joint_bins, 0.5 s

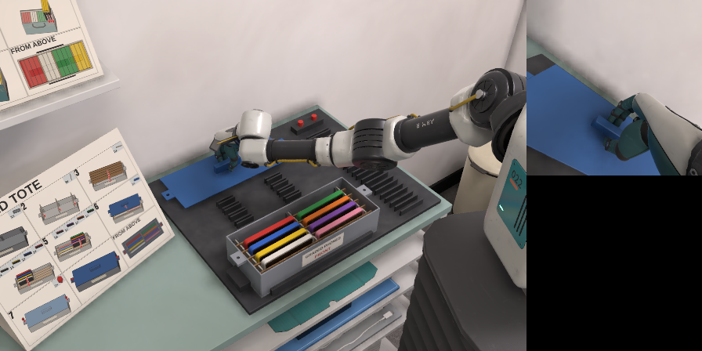R joints 25 37 42 1 -44 54, 441 -686 41, 3 -7 -100, 43 -90 7, 25, tips 15 27 124, 23 66 125, 6 67 126, -10 40 66, -21 39 60. Torso joints 435. Base. Camera 532 561 1106, -11 -74 -67, -99 16 -1

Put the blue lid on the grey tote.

128 128 128 128 128 128 40 128 132 128 128 125 128 128 123 128 128 128 128 128 128 128 128 128 128 128
